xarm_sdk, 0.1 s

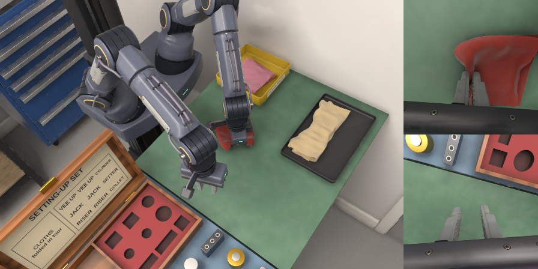R 559 -261 182, 0 0 -100, -94 -34 0, 30. L 476 -12 24, -7 8 -99, -71 70 11, 4. Camera 889 -548 1091, -41 38 -83, 78 62 -10
right.set_servo_cartesian([559.2, -261.5, 181.6, -179.9, 0.1, -70.0])
right.set_gripper_position(228)
left.set_servo_cartesian([476.2, -11.8, 23.7, 173.8, 0.2, -134.5])
left.set_gripper_position(32)

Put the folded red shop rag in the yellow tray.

right.set_servo_cartesian([558.9, -261.7, 181.6, -179.9, 0.1, -70.0])
left.set_servo_cartesian([474.5, -10.3, 37.2, 170.8, 0.1, -134.6])
left.set_gripper_position(45)
